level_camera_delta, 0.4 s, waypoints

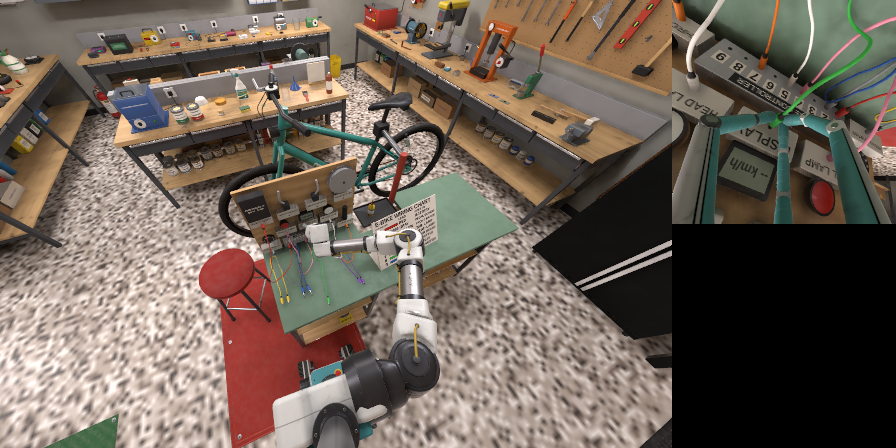R -153 1010 696, -26 78 56, -91 0 -42, 5, tips 0 -19 198, 4 1 200, -3 1 200. Base. Camera 1165, -1 81 59, 100 1 0

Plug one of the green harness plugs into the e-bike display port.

R499501503500500500517t500514495i477488488m524487487 B500500500
